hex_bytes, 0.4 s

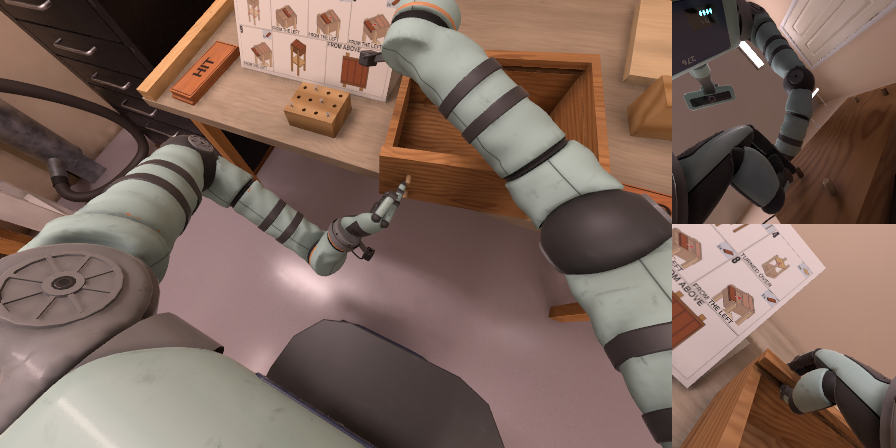R 123 361 455, 12 97 22, 46 -25 85, 11, tips 10 49 97, 19 71 105, 4 74 107. L 49 389 225, 65 -25 72, -25 82 51, 0, tips 18 -37 68, 14 -43 105, 5 -37 62. Base. Head 27 50. Camera 1179, -13 91 39, 99 15 0

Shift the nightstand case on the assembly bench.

7FF7FC7F9800800800FFF80080080080080080080080080083571355F800800800FFF8008008007FF7DF806800800800800800800800800
